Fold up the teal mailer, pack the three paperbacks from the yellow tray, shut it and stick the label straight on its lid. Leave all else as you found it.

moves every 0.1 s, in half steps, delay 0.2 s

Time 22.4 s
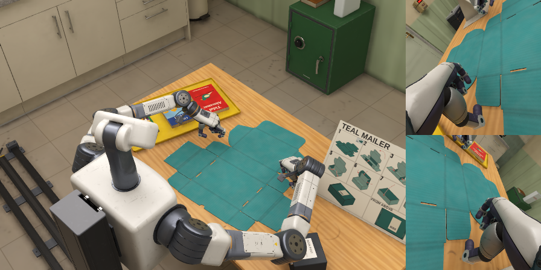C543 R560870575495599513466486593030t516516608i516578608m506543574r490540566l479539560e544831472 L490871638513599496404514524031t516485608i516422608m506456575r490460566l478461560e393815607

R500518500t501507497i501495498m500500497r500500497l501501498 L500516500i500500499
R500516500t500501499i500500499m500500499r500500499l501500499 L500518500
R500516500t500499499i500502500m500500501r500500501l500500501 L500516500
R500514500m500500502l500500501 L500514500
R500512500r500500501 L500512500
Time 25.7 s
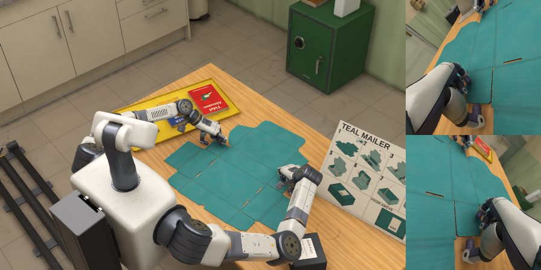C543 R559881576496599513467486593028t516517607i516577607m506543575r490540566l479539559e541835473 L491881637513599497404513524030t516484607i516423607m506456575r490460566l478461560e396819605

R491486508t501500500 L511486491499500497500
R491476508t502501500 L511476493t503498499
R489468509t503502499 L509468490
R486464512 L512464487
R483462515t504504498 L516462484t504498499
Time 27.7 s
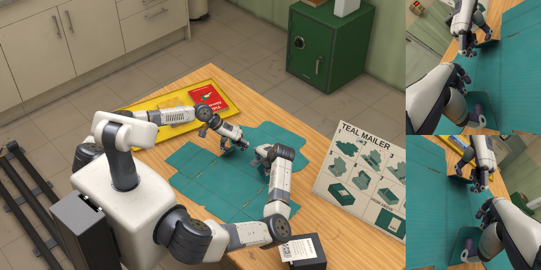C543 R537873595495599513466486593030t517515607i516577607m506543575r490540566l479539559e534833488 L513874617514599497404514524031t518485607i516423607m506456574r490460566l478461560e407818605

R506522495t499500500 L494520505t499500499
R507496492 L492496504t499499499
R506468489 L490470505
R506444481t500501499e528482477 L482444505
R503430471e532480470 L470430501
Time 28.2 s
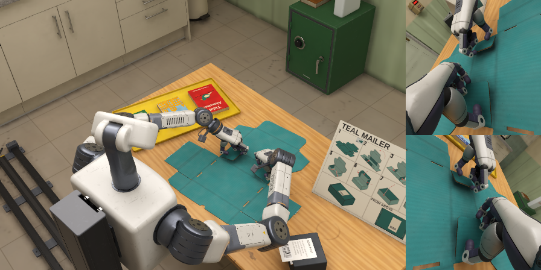C543 R538876594495599514466486593031t516515607i516578607m506543575r490540566l479539559e533835487 L512877618514599497404514524030t516484607i516422607m506456574r490460566l478461560e406819605

R499426451t500501500 L450426492
R492432432 L431432485
R486454414 L415454477
R478478403 L407478470
R473500399 L402502465
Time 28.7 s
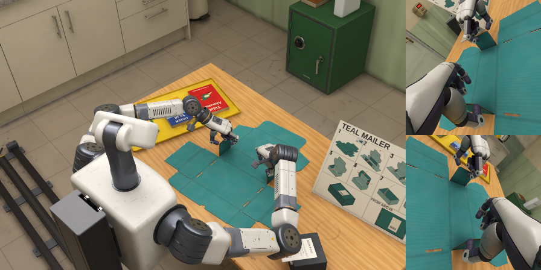C543 R538860583496599514466485593029t516516607i516578607m506543575r490540566l479539559e541832477 L500860617514599497404514524030t516484607i516423607m506456574r490460566l478461560e394811608

R471512399 L405512463
R471520400 L405518461e405474480
R473522401 L405520461
R473524401 L405522461
R471528405 L409528463
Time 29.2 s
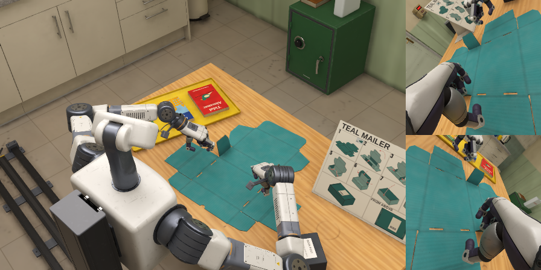C543 R531862555496599514466485593029t516516607i516578607m506543575r490540566l479539559e544837448 L474862607514599497404514524030t516484607i516423607m506456574r490460566l478461560e365805604

R474540418497500501500 L421540464
R474550435 L438550470
R481554454 L457554476
R484552470 L470552482
R490544480 L479544487
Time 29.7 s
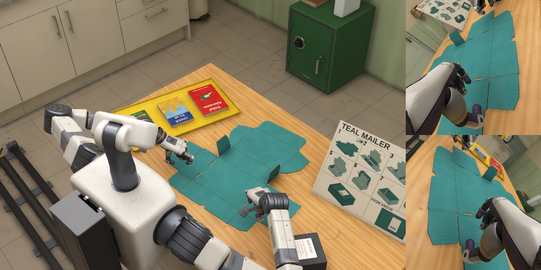C543 R525870537496599513466486593029t516516607i516578607m506543575r490540566l479539559e542837430 L457870599514599497404514524030t516484607i516423607m506456574r490460566l478461560e352800598

R492532485 L486532491
R496518492 L493518496
hold
hold
R500500500
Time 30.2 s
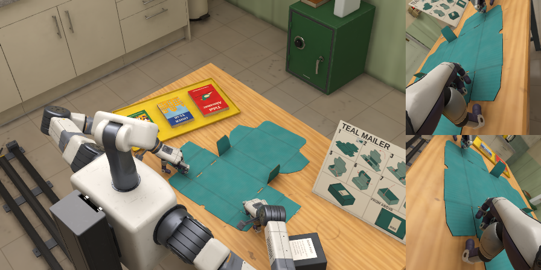C543 R523878533495599513466486593029t516516607i516578607m506543575r490540566l479539559e539838424 L452879596514599497404514524030t516484607i516423607m506456574r490460566l478461560e349801597

hold
hold
hold
R500498500
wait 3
R500506500 L501506498
R501512498 L503512499
R501516498 L503516499
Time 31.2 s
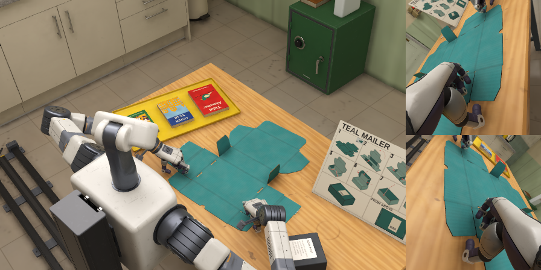C543 R523878533495599513466486593029t516516607i516578607m506543575r490540566l479539559e539838424 L453879596514599497404514524030t516484607i516423607m506456574r490460566l478461560e350801597

R501514498 L503514499
R494508505 L506508494
R489504509 L512506489
R485504514 L517506486
R487502515t501500500 L517504486t501500500
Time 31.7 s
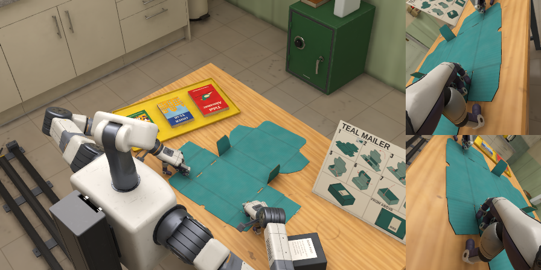C543 R522881533495599513466486593029t515517607i516578607m506543575r490540566l479539559e538838424 L453881596514599497404514524029t515484607i516423607m506456574r490460566l478461560e351803597

R491494510 L510496488
R491486508 L507488490
R492476506t502502499 L507478492
R489468507t503503498 L509470490t503497499
R487466508 L512466489t504496498
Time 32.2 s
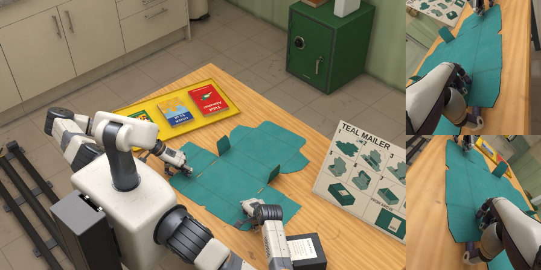C543 R520878535496599513466487593032t514514608i516578607m506543575r490540566l479539559e538839426 L456879594513599497404513525032t514486608i516423607m506456574r490460566l478461560e351803597

R483464514t504504497 L515464486
R479462519 L521462479t505495497
R471462524501502503500t505505497 L527462473
R465466531 L536466467t505495497
R461476536 L541476463t505495498
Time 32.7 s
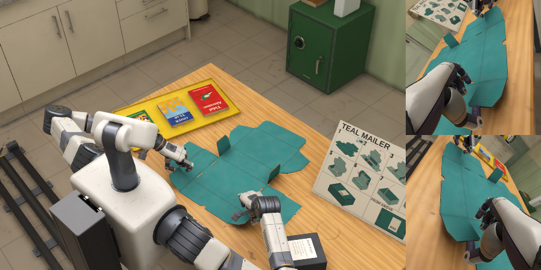C543 R518870537496599513466487593030t514515607i516578607m506543575r490540566l479539559e540838428 L457870592513599498404513525031t514485607i516423607m506456574r490460566l478461560e351801598

R456488540t504501499 L547488458e534514517
R454498544 L547500456t504500499e541520517
R455510542t503497501 L547512458t503503501
R458520539t502495501 L541522463t502505502
R462532534t501493502 L536534467t501507502
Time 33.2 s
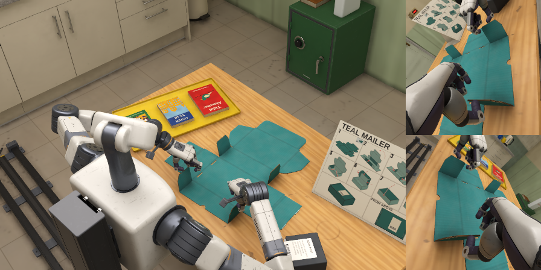C543 R508862545495599513466486593023t518522604i516578607m506543575r490540566l479539559e540842440 L467863583514599497404514525023t518477604i516423607m506456574r490460566l478461560e357803601

R468532530t499494501 L532532472t499505501
R477534520t498496501 L522534478
R483540514 L516540484t498503500
R492544506t498499500 L509544492t498502500
R499542502 L503540499
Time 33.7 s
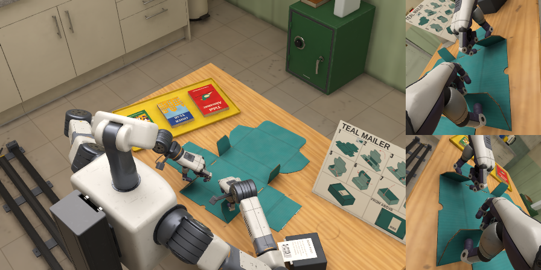C543 R500871553495599513466486593031t517515607i516578607m506543575r490540566l479539559e534848449 L475872576513599497404514524030t518484607i516423607m506456574r490460566l478461560e367812602

R505532497 L496532505t498501500
R506520495t499500499 L494520506
R508494494 L493494508t499500500
R512468495t499500499 L494468511
R523440499t500501499 L495440522t500499500
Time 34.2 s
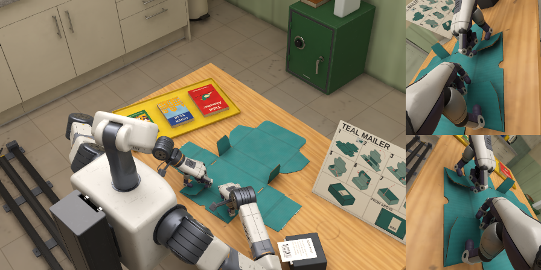C543 R501877552495599513466486593030t516515607i516578607m506543575r490540566l479539559e532849446 L475877576514599497404514524031t515485607i516422607m506456574r490460566l478461560e367814602

R535426501t500501500 L497426535
R556424503 L496424558
R577434501 L496434578
R597462491 L482462595
R606490477 L468490601
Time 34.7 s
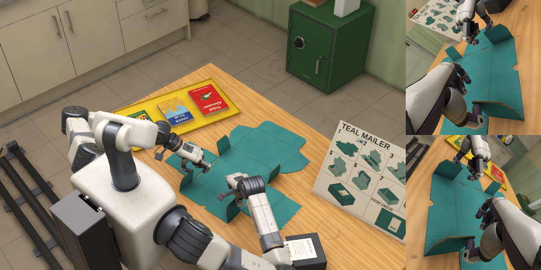C543 R512861552495599513466486593029t516517607i516578607m506543575r490540566l479539559e540841448 L474861588514599497404514524030t515484607i516423607m506456574r490460566l478461560e364805603

R608512465 L455510603
R607518461 L451518602
R605524460 L451524600
R602526463 L451528600
R593538466 L459536590
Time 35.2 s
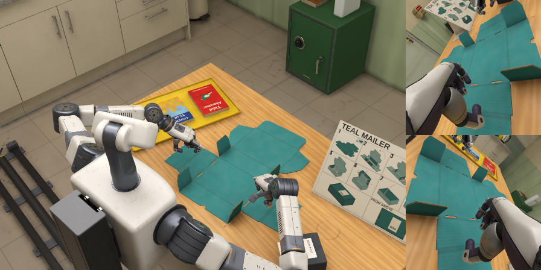C543 R539862544495599513466486593029t516517607i516578607m506543575r490540566l479539559e545834437 L463862613514599497404514524030t515484607i516423607m506456574r490460566l478461560e358802601

R575546476 L468544574e511510504
R555552486 L482552551
R535554494 L489554534
R520550498 L496550520
R513538498 L498538514
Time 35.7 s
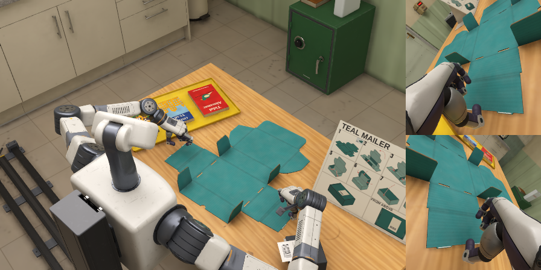C543 R555872539495599513466486593029t516517607i516578607m506543575r490540566l479539559e545833434 L456872629514599496404514524030t515484607i516423607m506456574r490460566l478461560e359805601

R506520500 L500520506
L499508502
hold
hold
R502506501 L501512498
R504512501 L503520497
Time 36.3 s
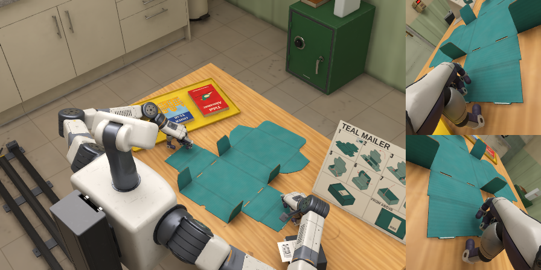C543 R558878539495599513466486593029t516517607i516578607m506543575r490540566l479539559e544836435 L456878631514599497404514524030t515484607i516423607m506456574r490460566l478461560e362809601

R504516501500498500500 L507518492
R502514501 L512508489
R496510505 L516506484t501500500
R490504512 L516504484
R484504516t501500500 L512496489
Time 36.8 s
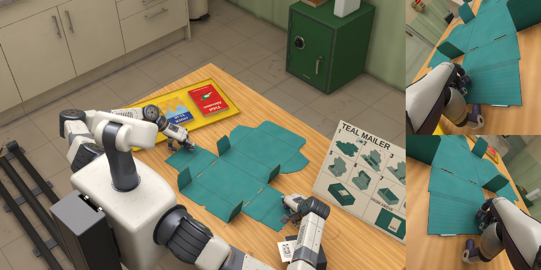C543 R558881539495599513466486593029t515517607i516578607m506543575r490540566l479539559e543837436 L457881630514599497404514524030t515484607i516423607m506456574r490460566l478461560e362810601

R484502516 L506486494
R486494512 L508476496
R487486508 L509470492t503497498
R489476509 L514466488
R489468509t504503498 L516462482t504496497
